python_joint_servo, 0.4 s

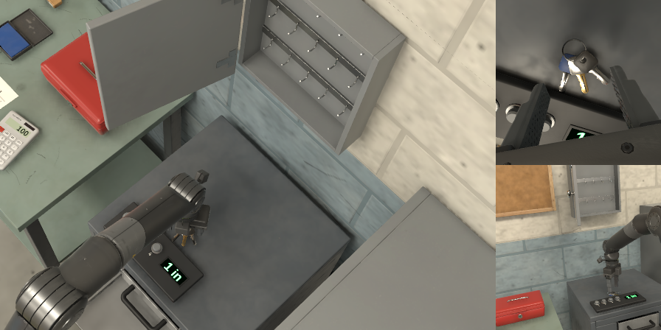R joints 3 33 9 87 -6 60 -29, 678 42 45, 1 1 -100, 60 -80 0, 64. Camera 241 -435 1804, 34 25 -90, 72 -69 8
arm.servo_j([0.050, 0.577, 0.165, 1.516, -0.098, 1.049, -0.512])
arm.gripper.move(0.064)

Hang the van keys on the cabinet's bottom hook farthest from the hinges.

arm.servo_j([0.042, 0.611, 0.160, 1.518, -0.102, 1.013, -0.497])
arm.gripper.move(0.061)
